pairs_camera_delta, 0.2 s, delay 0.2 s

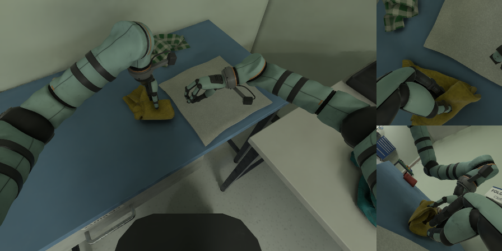R 10 -81 544, -60 50 62, -78 -20 -59, 3, tips 13 31 104, 18 46 106, 3 48 105. L -101 -66 538, 20 89 41, 27 36 -89, 5, tips 13 -30 105, 18 -47 106, 4 -48 104. Base. Head 0 48. Camera 1292, 0 -51 -86

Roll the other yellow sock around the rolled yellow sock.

R: position x=+0 y=+0 z=+0 grip=+1 thumb thumb_x=+0 thumb_y=+0 thumb_z=+0 index index_x=+0 index_y=+4 index_z=+0 middle middle_x=-1 middle_y=+0 middle_z=+0 | L: position x=-6 y=-12 z=+11 rotation rx=-11.3 ry=+1.2 rz=-7.3 grip=-5 thumb thumb_x=+6 thumb_y=-41 thumb_z=-26 index index_x=-3 index_y=+28 index_z=-16 middle middle_x=-1 middle_y=+10 middle_z=-5 | base forward=+0 left=+0 turn_left=+0.0
